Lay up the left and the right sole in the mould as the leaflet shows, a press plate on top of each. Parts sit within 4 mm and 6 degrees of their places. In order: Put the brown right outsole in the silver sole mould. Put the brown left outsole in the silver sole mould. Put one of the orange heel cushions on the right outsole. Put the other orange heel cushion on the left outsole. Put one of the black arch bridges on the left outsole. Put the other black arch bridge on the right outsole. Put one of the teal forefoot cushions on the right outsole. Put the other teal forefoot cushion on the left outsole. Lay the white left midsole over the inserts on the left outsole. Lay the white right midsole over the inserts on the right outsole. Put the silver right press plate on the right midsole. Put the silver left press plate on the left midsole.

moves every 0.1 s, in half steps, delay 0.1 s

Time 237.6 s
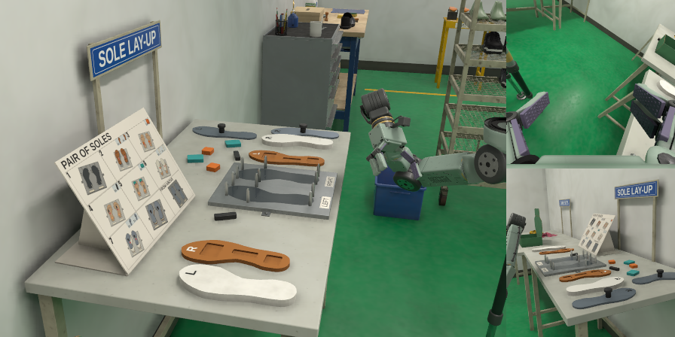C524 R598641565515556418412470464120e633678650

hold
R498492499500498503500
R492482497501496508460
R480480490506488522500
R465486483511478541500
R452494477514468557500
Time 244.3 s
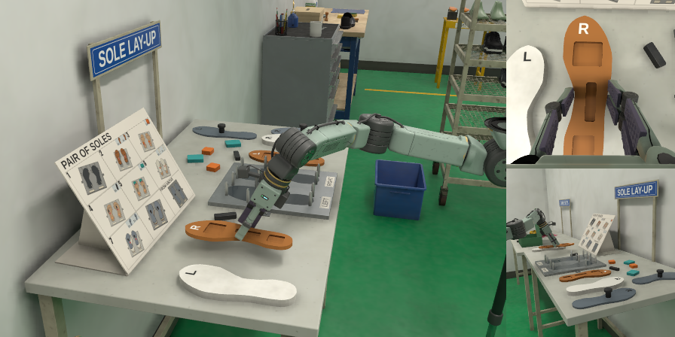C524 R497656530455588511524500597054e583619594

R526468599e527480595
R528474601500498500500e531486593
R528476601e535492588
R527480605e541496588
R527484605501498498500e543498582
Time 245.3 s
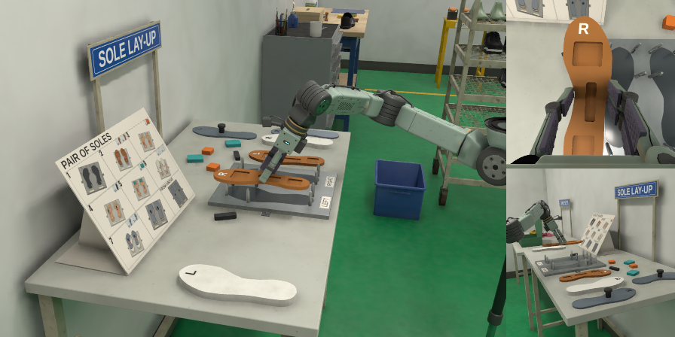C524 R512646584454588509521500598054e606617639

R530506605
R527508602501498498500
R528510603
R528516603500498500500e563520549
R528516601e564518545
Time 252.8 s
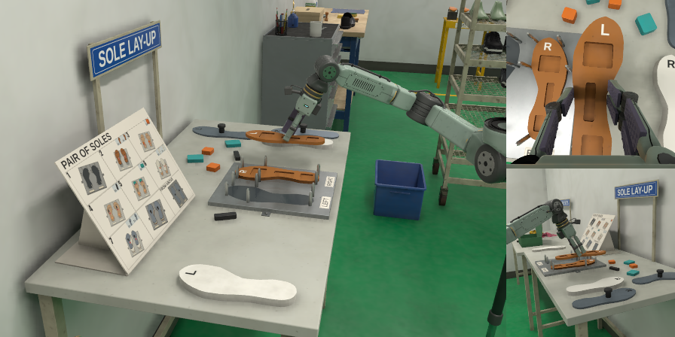C524 R529645654456589506513500599054e639624663

R475488392e458482480
R475500392e460482479
R475508392
R475516389500502500500
R475518392
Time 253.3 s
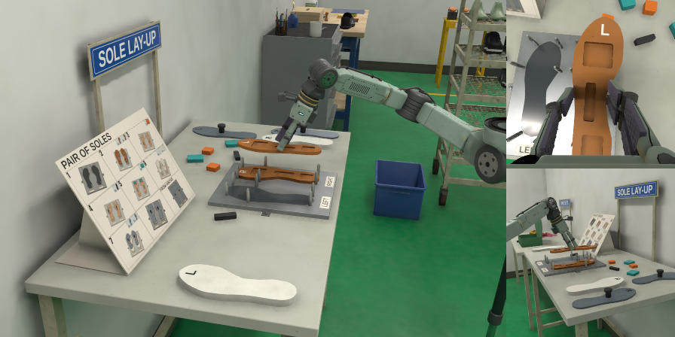C524 R521646623456590507514499599053e627621656

R475522392e447496467
R477524396e450498466
R478524404e452502465
R481526411e456502466
R486518436e470500474
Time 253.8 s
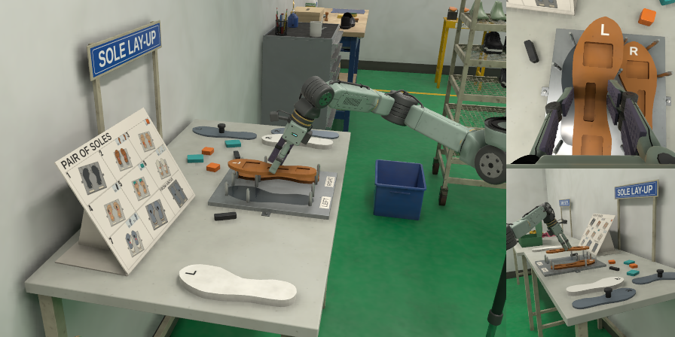C524 R516652599456590507514499599053e613621647

R492510458
R496504482
hold
R500500500
hold
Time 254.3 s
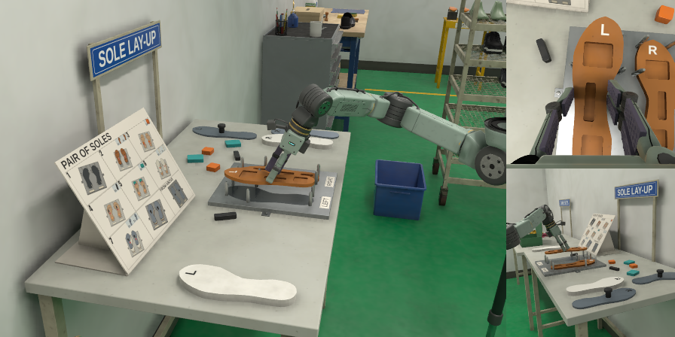C524 R515653594456589507514500599053e610621644

R500500500
R502506501
R502518501502502501500
R502534501
R500548500
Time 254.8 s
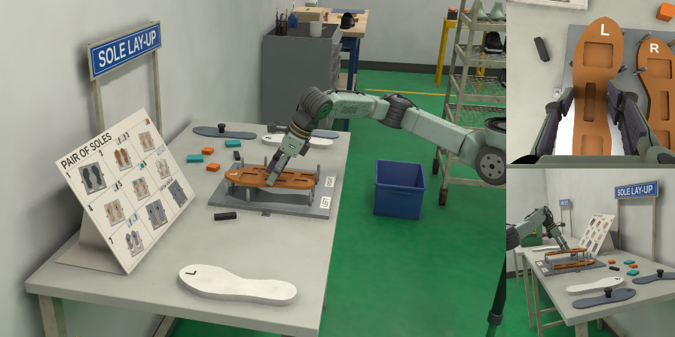C524 R515657594456589508515499599053e610623645

R500548500
R500538500
R501526498e505512507
R500520500e503502502
Re502500501
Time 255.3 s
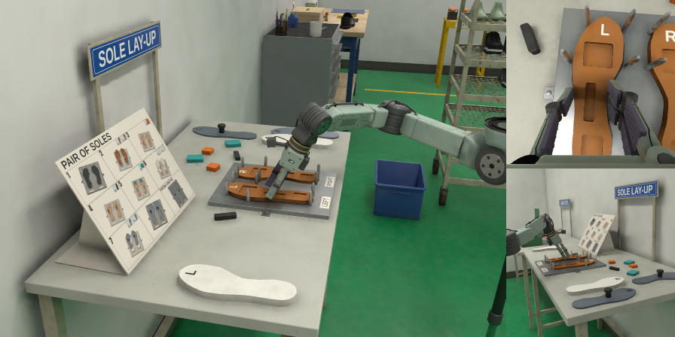C524 R515667594455589508515499599053e611628646

hold
hold
hold
R500502500500500500519
hold
R500500500
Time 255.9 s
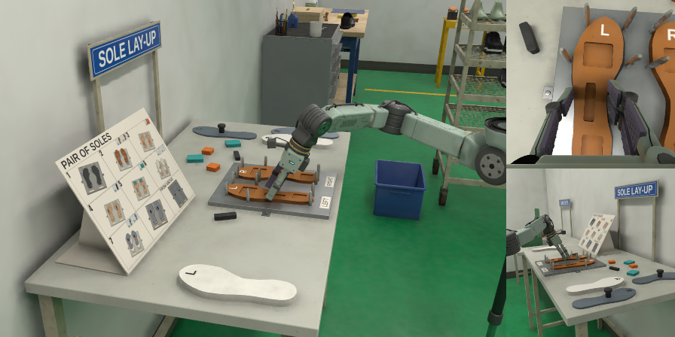C524 R515667594455589507515500599058e611628646

R500496500
R500484500
R500470500
R500444500
R501422498500502500500
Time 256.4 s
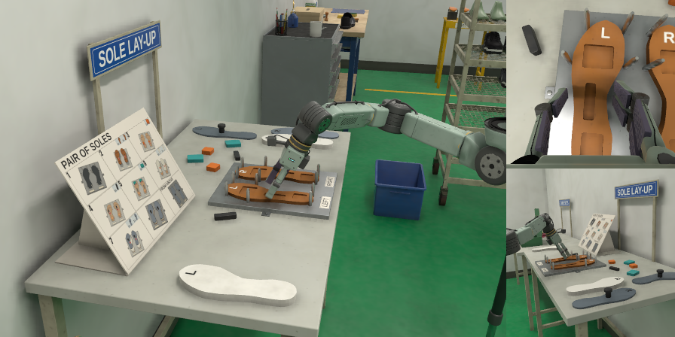C524 R515661594455589507515499599073e611625646

R505410494500504497500e495448483
R507418491498504496474e493446479
R510452487498506496500e494468485
R510488487500508497500
R505504491500506497500
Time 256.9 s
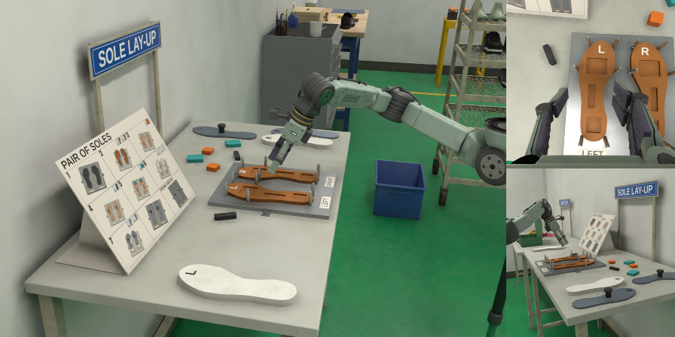C524 R517645592458590508519500598065e609616642

R502502497
hold
hold
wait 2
B501499500
B504496500
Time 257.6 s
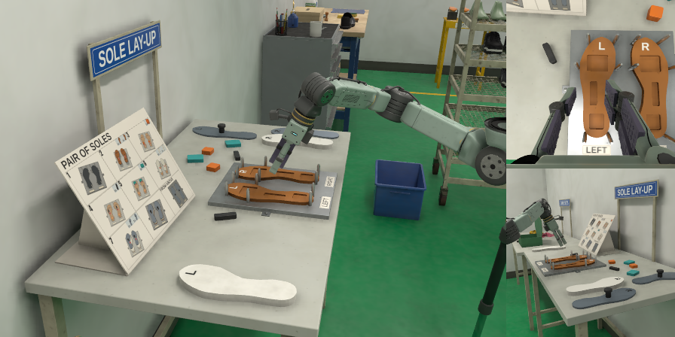C524 R517645591459591509521500598046e609616642

B508491500
B513486500
B518481500
B522477500
B526473500
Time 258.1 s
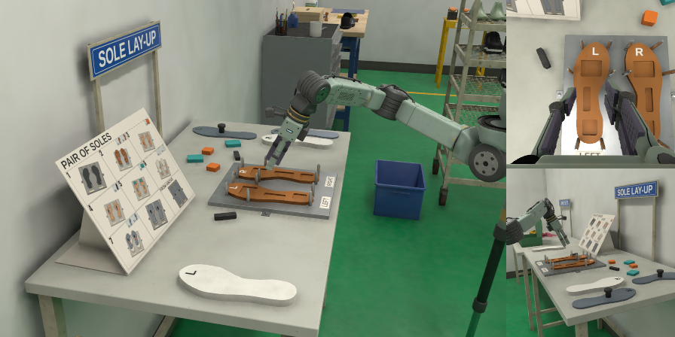C524 R512645600459591509521500598046e604616651

B529469500
B532466500
B535462500
R499502502 B537461500
B540458500
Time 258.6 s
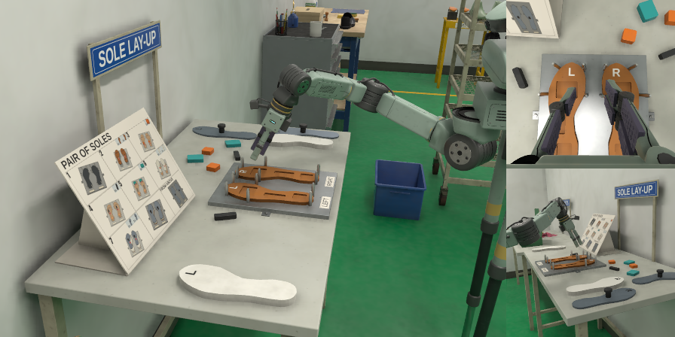C524 R500645623459591509521500598046e591616673

B541457500
B542456500
B542455500
B543455500
B542456500
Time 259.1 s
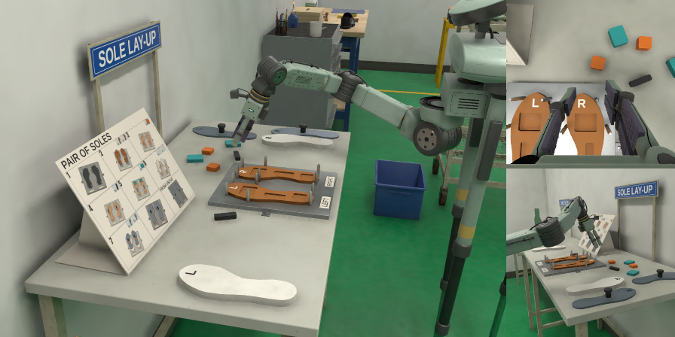C524 R485646648459591509521500598046e575616701

B541457500
B540458501
B537461500
B534464500
B532466500
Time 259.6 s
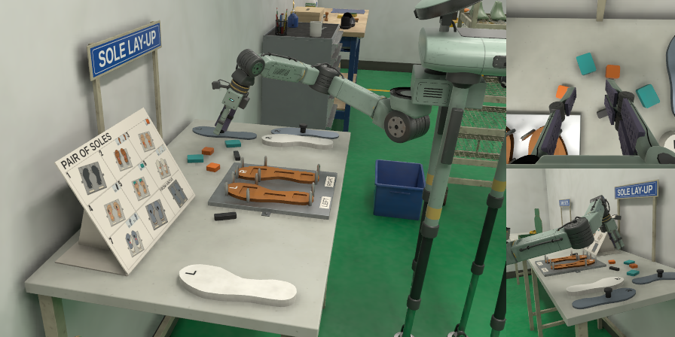C524 R470646674459591509521500598046e560616726

B529469500
B525473500
B521477500
B517482500
B513487500
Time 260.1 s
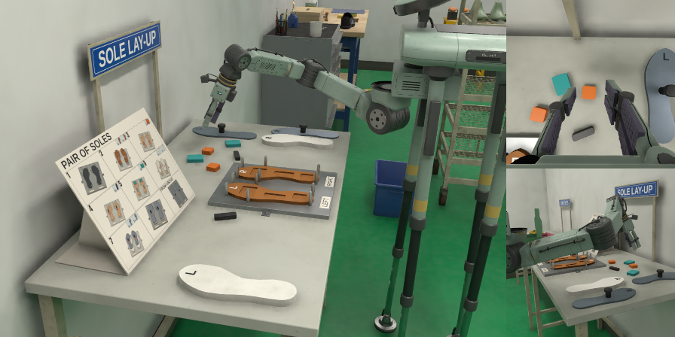C524 R460646692459591509521500598046e551616742

B509491500
hold
hold
hold
hold
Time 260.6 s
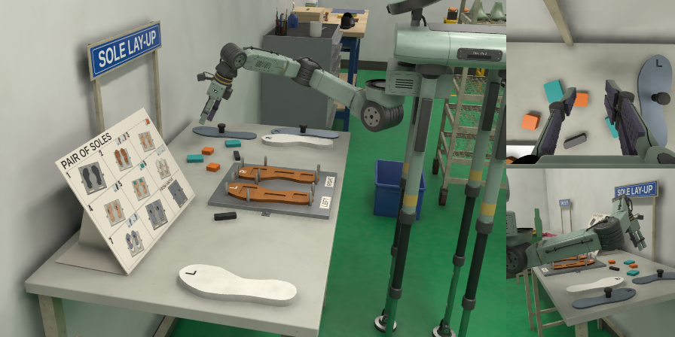C524 R458645695459591509521500598046e550616745

hold
hold
hold
R505512494498502499500
R511528489500504497500
R519552479499508494500
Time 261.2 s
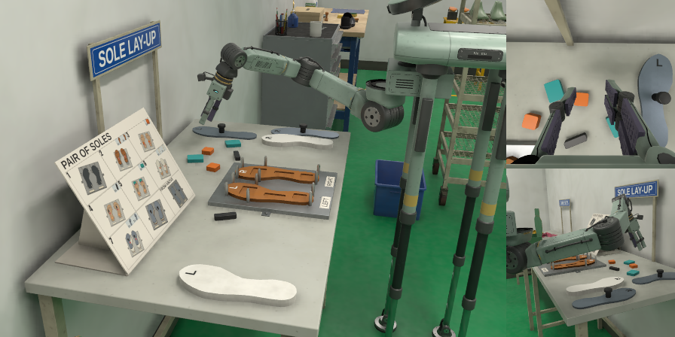C524 R459647694459591509522500598046e549617745

R523564474498512493500
R521558476498510493500
R515538484500506497500
R509520492e500500500
R504506498500502500500
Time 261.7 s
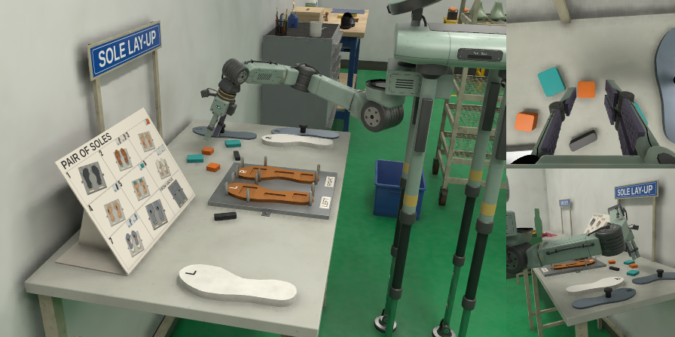C524 R463660689464593511529500596046e548622745

hold
hold
R495506496
R492514491500498497500
R486530492
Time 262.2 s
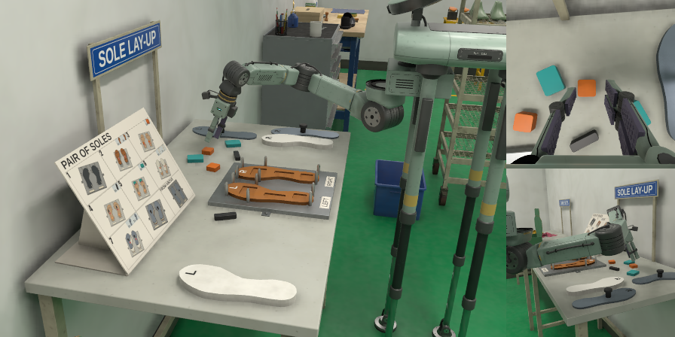C524 R463661688464593511529500596046e547622744

R484540498
R486538502
R490528503499500502479
R493516502
R496508502500500500500
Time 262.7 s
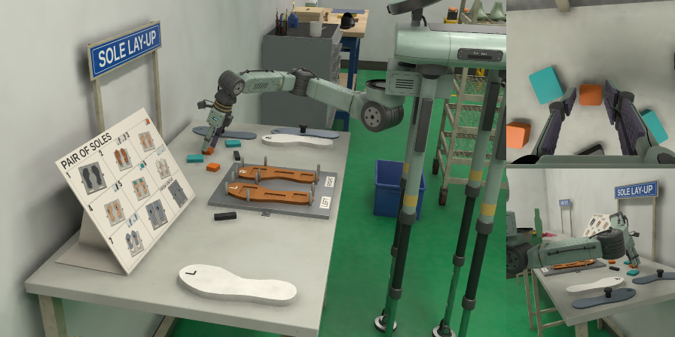C524 R460669688464593510529500596041e546626744

hold
R500502500
hold
hold
hold
